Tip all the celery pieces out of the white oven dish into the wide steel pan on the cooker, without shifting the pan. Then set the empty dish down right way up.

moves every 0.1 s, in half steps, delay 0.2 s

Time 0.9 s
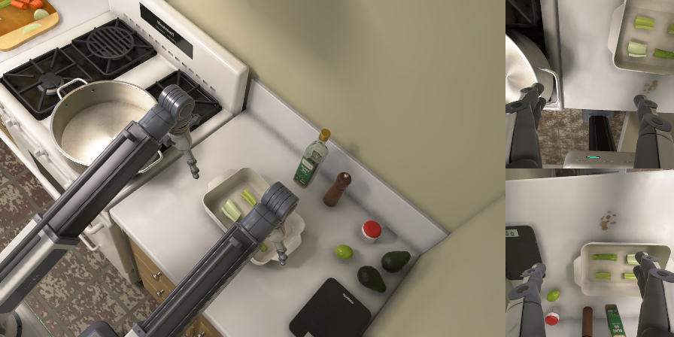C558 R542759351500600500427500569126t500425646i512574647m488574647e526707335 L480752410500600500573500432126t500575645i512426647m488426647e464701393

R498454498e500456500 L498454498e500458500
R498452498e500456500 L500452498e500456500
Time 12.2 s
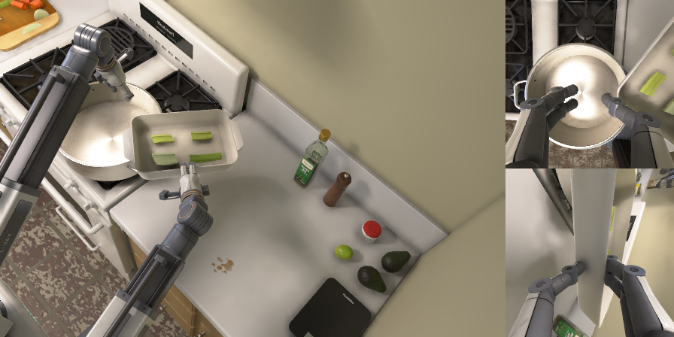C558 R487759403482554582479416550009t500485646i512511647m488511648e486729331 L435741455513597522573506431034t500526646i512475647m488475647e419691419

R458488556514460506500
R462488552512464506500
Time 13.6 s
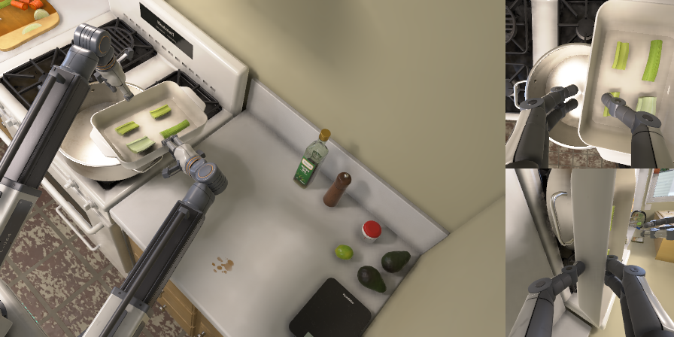C558 R474759421450550570463414535010t500485646i512511647m488511648e493730355 L435741455513597522573506431034t500526646i512475647m488475647e419691419

hold
R498488494512498510500
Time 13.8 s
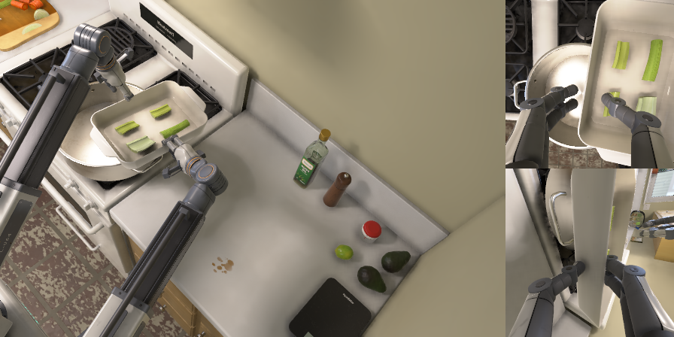C558 R474759421450550571464414535010t500485646i512511647m488511648e493731355 L435741455513597522573506431034t500526646i512475647m488475647e419691419

hold
R500488494512500510500
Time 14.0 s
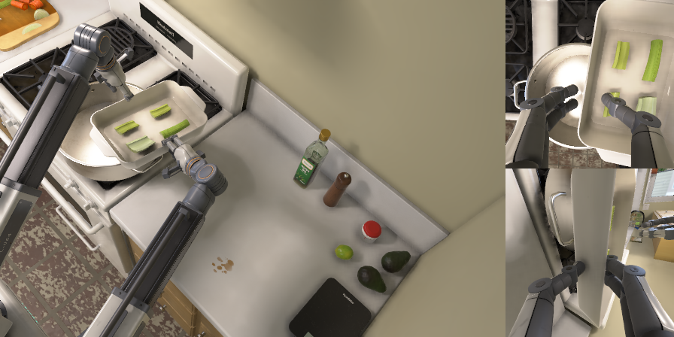C558 R474759421449549571464413534010t500485646i512511647m488511648e493731355 L435741455513597522573506431034t500526646i512475647m488475647e419691419

hold
hold
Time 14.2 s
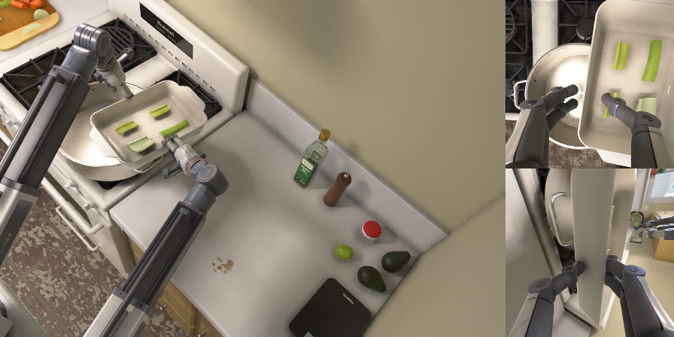C558 R474759421449549571464413534010t500485646i512511647m488511648e494731355 L435741455513597522573506431034t500526646i512475647m488475647e419691419

hold
hold
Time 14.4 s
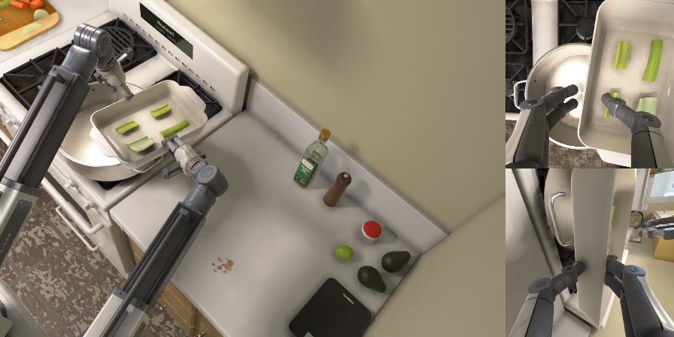C558 R474759421449548571465413534010t500485646i512511647m488511648e494731355 L435741455513597522573506431034t500526646i512475647m488475647e419691419

R496486496
R496486494
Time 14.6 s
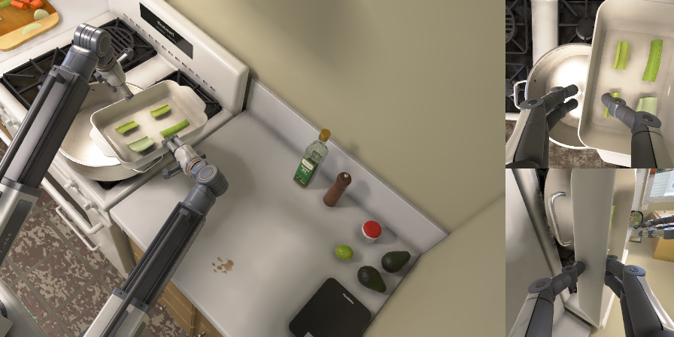C558 R474759421449549571465413534010t500485646i512511647m488511648e494731355 L435741455513597522573506431034t500526646i512475647m488475647e419691419

R496486494
hold
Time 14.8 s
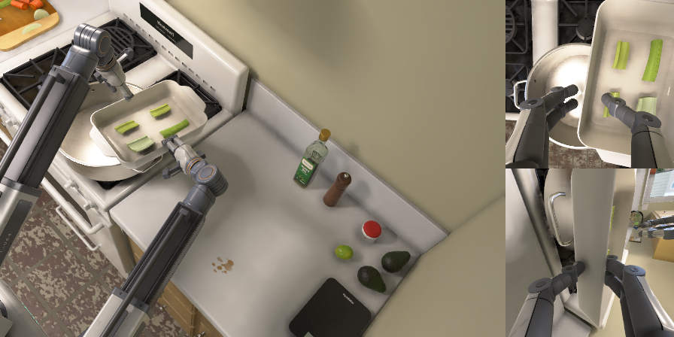C558 R474759421449549571465413534010t500485646i512511647m488511648e493731355 L435741455513597522573506431034t500526646i512475647m488475647e419691419

hold
L504506506498506498500t500496500i500504500m500504500
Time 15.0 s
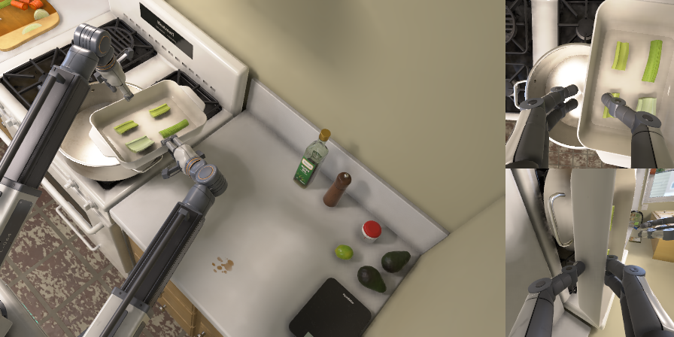C558 R474759421449549571465413534010t500485646i512511647m488511648e493731355 L435741455513597522573506431034t500526646i512475647m488475647e419691419

L508520516496512498500t500495500i500505500m500505500
L510546520496516498500t500495500i500505500m500505500
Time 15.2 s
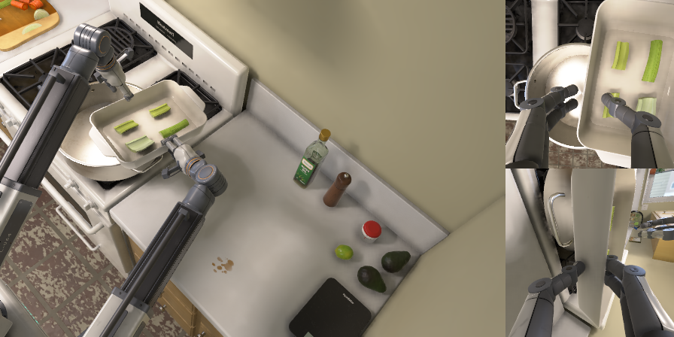C558 R474758421449548571465413534010t500485646i512511647m488511648e493731355 L435742456513597521572505430032t500525646i512476647m488476647e419692420

L512566516496516498500t500497499i500502499m500502499
L508566508498510498500t500491497i500506498m500506498
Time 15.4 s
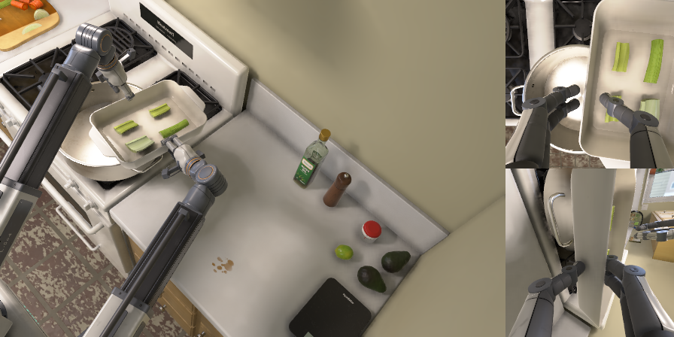C558 R474759421449549571465413534010t500485646i512511647m488511648e493731355 L437746459515597519568504426025t500522646i512479647m488479647e419695424

L504554502t500498500i500502500m500502500
L502536498t500494498i500505499m500505499
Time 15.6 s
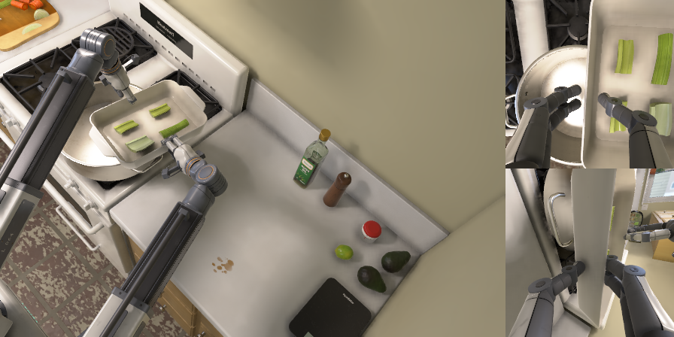C558 R474759421449549571465413534010t500485646i512511647m488511648e493731355 L438754460516597517564502423021t500519644i512481646m488481646e419702427

L502522498t500503501i500498501m500498501
L502508498t500503501i500498501m500498501
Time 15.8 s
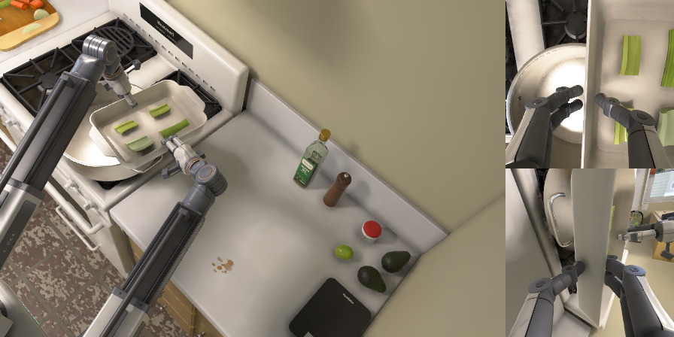C558 R474759421449549571465413534010t500485646i512511647m488511648e493731355 L438759461517597517564502423016t500516644i512483646m488483646e419706427

L500500496i500498501m500498501
hold
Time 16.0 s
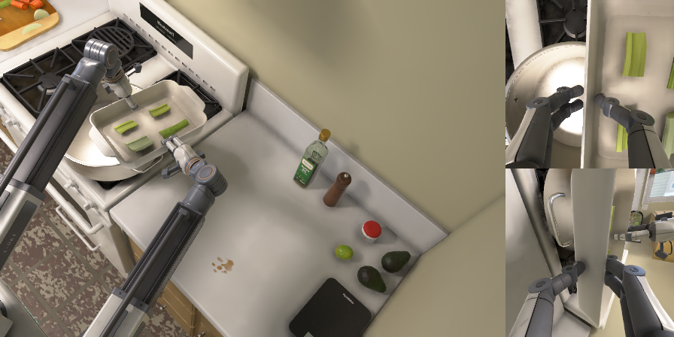C558 R474759421449549571465413534010t500485646i512511647m488511648e493731355 L438761461517597517564502423018t500518644i512482646m488482646e419708427

Lt500496500i500504500m500504500
hold
Lt500496500i500505500m500505500
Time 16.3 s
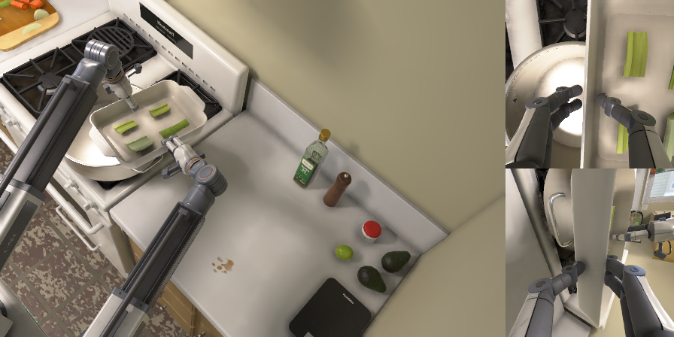C558 R474759421449549571465413534010t500485646i512511647m488511648e493731355 L438761461517597517564502423020t500519645i512482646m488482646e419708427

Lt500496500i500505500m500505500
Lt500496500i500505500m500505500
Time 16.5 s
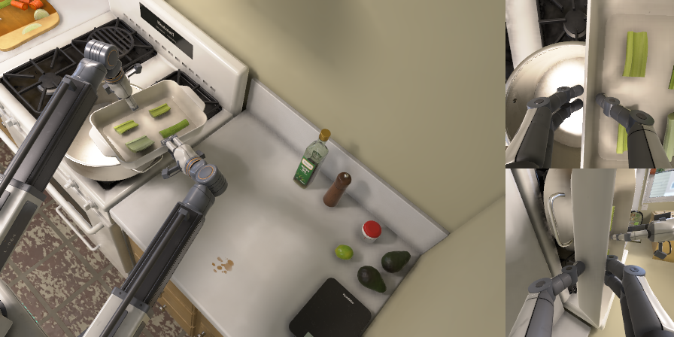C558 R474759421449549571465413534010t500485646i512511647m488511648e493731355 L438761461517597517564502423014t500516645i512485646m488485646e419708427

Lt500496500i500505500m500505500
Lt500496500i500505500m500505500
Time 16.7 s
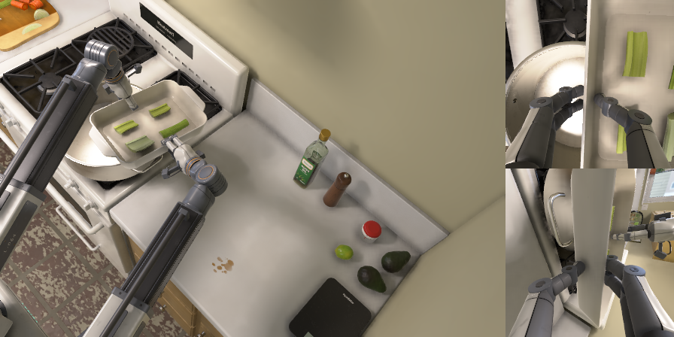C558 R474759421449549571465413534010t500485646i512511647m488511648e493731355 L438761461517597517564502423009t500514645i512487647m488487647e419708427

Lt500501500i500505500m500505500
Li500501500m500505500
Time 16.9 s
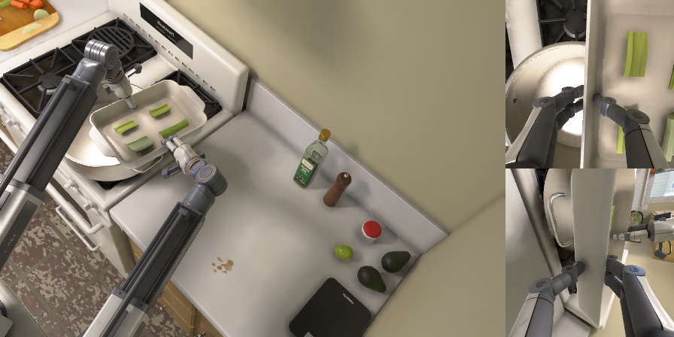C558 R474759421449549571465413534010t500485646i512511647m488511648e493731355 L438761461517597517564502423004t500512645i512490647m488490647e419708427

Lt500492496i500506497m500505497
Lt500482492i500511494m500509494
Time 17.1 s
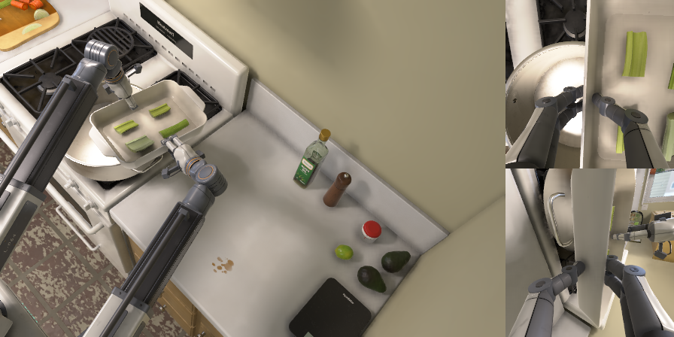C558 R474759421449549571464413534010t500485646i512511647m488511648e493731355 L438761461517597517564502423003t500513645i512492647m488493647e419708427

Lt500477488i500515492m500514492
Lt500479489
Li500516492
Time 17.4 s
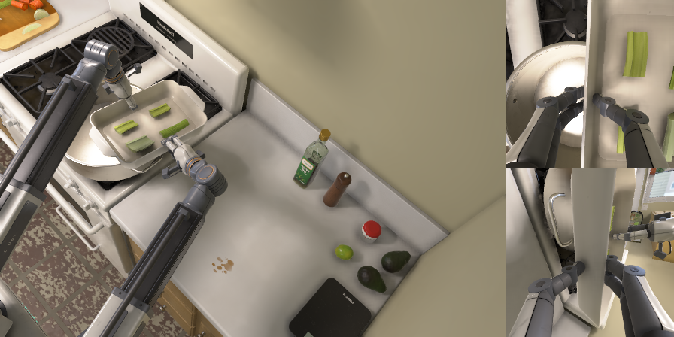C558 R474758421449548571465413534010t500485646i512511647m488511648e493731355 L438761461517597517564502423000t500510644i512493646m488493646e419708427

Lt500481490
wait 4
L500492494
hold
hold
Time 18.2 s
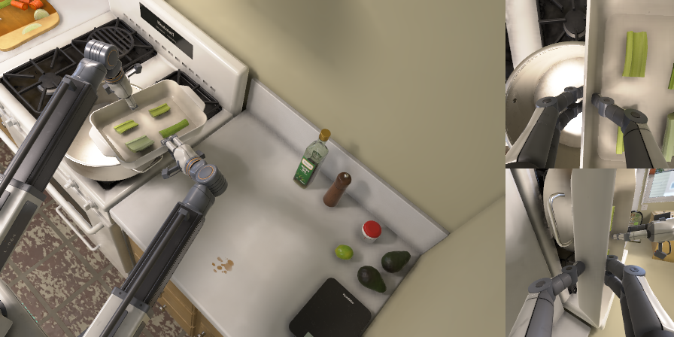C558 R474759421449548571465413534010t500485646i512511647m488511648e493731355 L438761461517597517564502423000t500509644i512493646m488493646e419708427

hold
R490480512512502500500 L492484510506500496500
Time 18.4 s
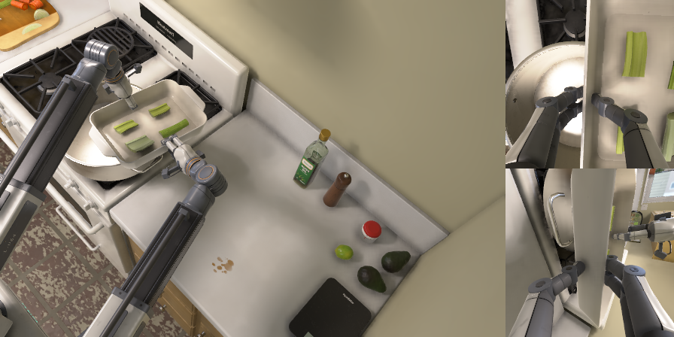C558 R474758421449548571465413534010t500485646i512511647m488511648e493731355 L438760461517597517564502423000t500509644i512492646m488493646e419707427

R480472530514504492500 L482474528512498492500
R466462552516506482500 L470462550518498486500
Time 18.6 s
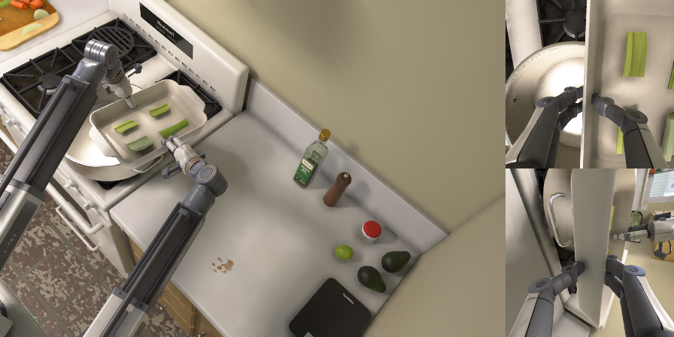C558 R474758422450549572464413533009t500485646i512511647m488511648e492731355 L438760462518597518564503424000t500509644i512492646m488493646e419707427

R460460564514508474500 L466454562522498482500
R458458566514510468500 L464448562526498478500
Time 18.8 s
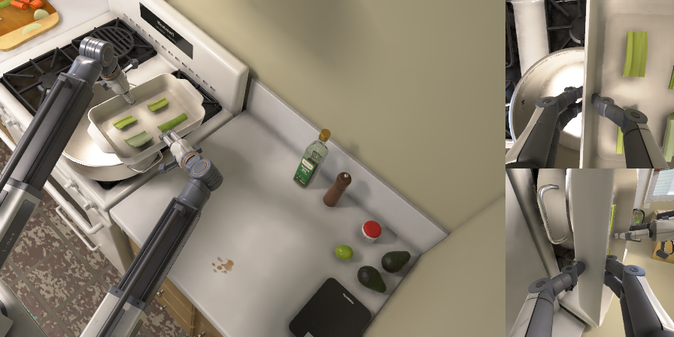C558 R471755427455550574458415532008t500485646i512510647m488510647e487727359 L435757467521595524565504424000t500509644i512492646m488493646e414706428

R460458558512512466500 L464446554528498478500
R460460550512512466500 L466446544528498478500
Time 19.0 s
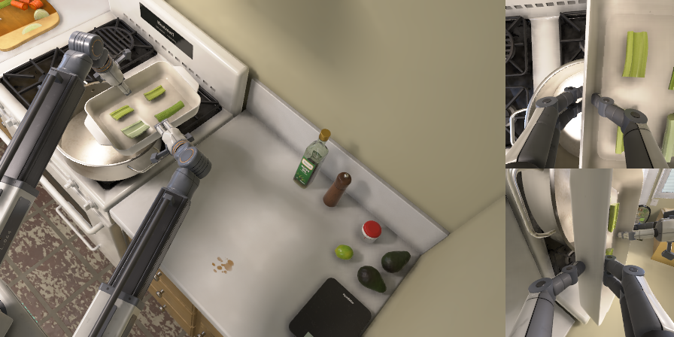C558 R467751435464553577449420531006t500486646i512508646m488509647e480723364 L431753474528591532566506425000t500509644i512492646m488493646e408704431

R460462544512514466500 L468446538528500478500
R460466538510514466500i500488494 L466450532526500478500
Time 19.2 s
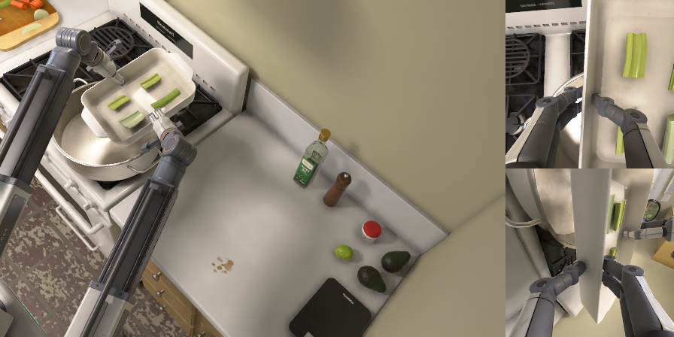C558 R463748441474554580440426530004t500487646i512507646m488508646e472719368 L428748480534585540567508426000t500509644i512492646m488493646e401703431

R458466532508516464500m500486493 L466452526526500480500
R460466524508518464500t500525487i500490495 L468454518526498478500
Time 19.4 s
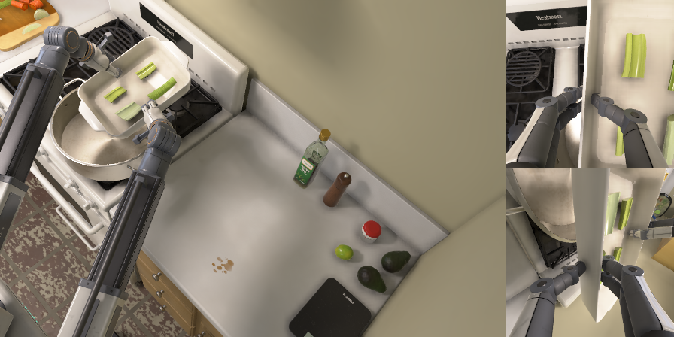C558 R459745446484554583433432532003t500487646i512506645m488507646e463717370 L424744484540578547568509427000t500509644i512492646m488493646e395703431

R462468516508518464500 L470456508528498478500
R468468510510518466500 L474458500528500478500
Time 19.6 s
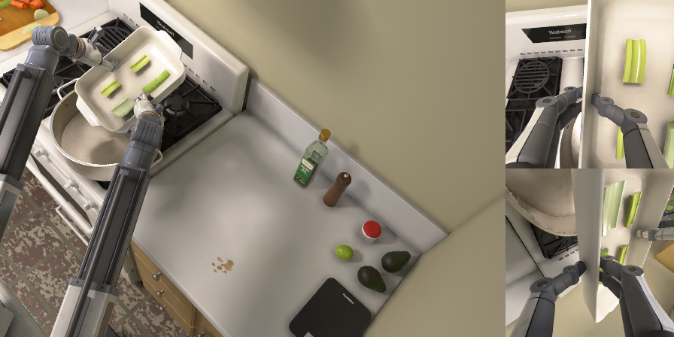C558 R456742449496553584427441535002t500487646i512506645m488507646e454714372 L421741487545571554569511428000t500509644i512492646m488493646e390704429

R474468506510518466500 L480458496526500478500
R484470502512520466500 L490460494526500476500
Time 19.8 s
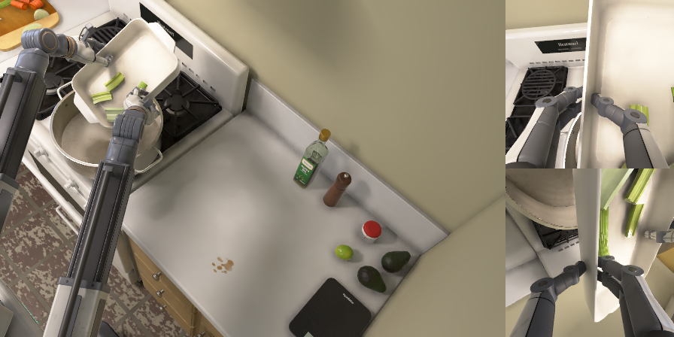C558 R453739450508551586423448538001t500487645i512505644m488506645e445714373 L418737489550562561570513430000t500509644i512492646m488493646e385706426

R492470502512520466500 L496460494528500476500
R498470502514518466500i500492497m500489495 L502460494528500476500
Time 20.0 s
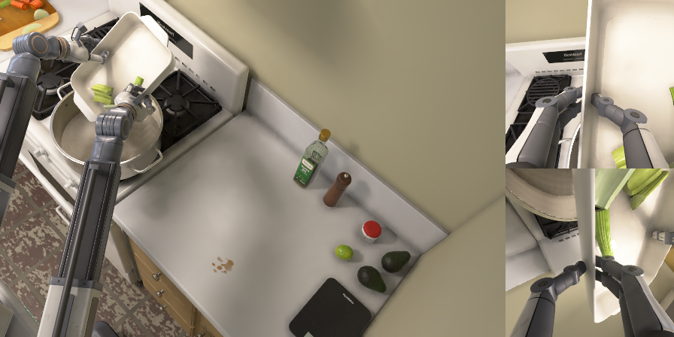C558 R451737451520546587420456541001t500488645i512505644m488506645e438714373 L416734489555552566571513431000t500509644i512492646m488493646e381708424

R502466504516518466500 L504458494528500474500
R504466504520518468500 L506458494530500474500t500482491i500518491
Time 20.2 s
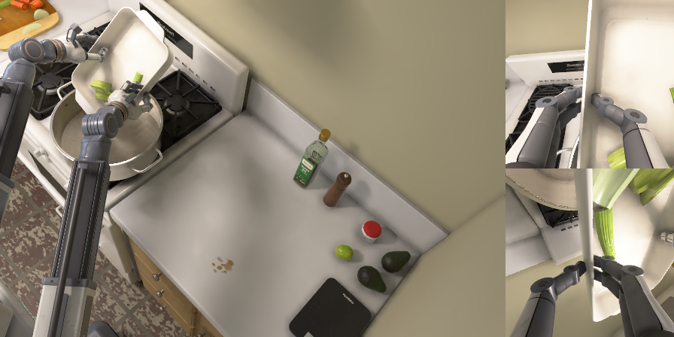C558 R451734452530540587419463545000t500488645i512505644m488505645e433715374 L416731489558541570572514432000t500509644i512492646m488493646e379711421

R506466506524516468500 L506458496530500474500
R504468504526512470500 L506456496530500472500
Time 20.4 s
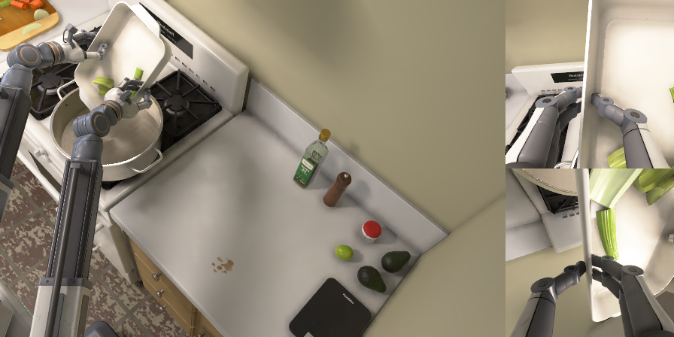C558 R452731453539530587418469548000t500488645i512505644m488505645e428717374 L417727490561529573573514433000t500509644i512492646m488493646e378715419

R504468502528510470500 L504460492530502472500
R500472498528506472500 L498464486530500474500
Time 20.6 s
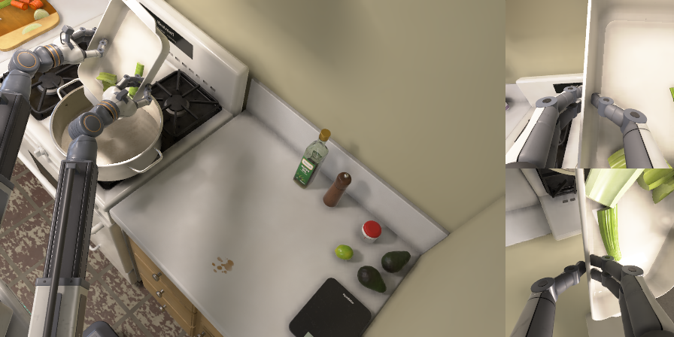C558 R453728454546518587417473549000t500488645i512505644m488505645e426721375 L417723490563516576574514435000t500509644i512492647m488493646e377719418

R496474492528504472500t500524487i500493498m500490496 L494468482530500474500
R490478486528502474500 L488472476530500474500
